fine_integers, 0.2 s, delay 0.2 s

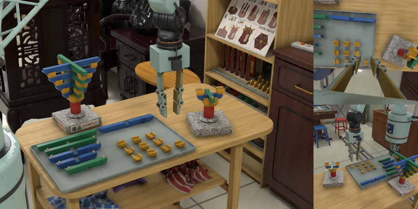R 779 350 143, 1 0 -100, 100 -8 1, 40. Base. Camera -79 -1015 923, 46 78 -43, 86 -51 -1
77930,34964,14317,22994,21287,199,3953,0,0,0

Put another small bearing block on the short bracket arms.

72802,34822,8272,22255,22157,-18,3953,4,0,-1
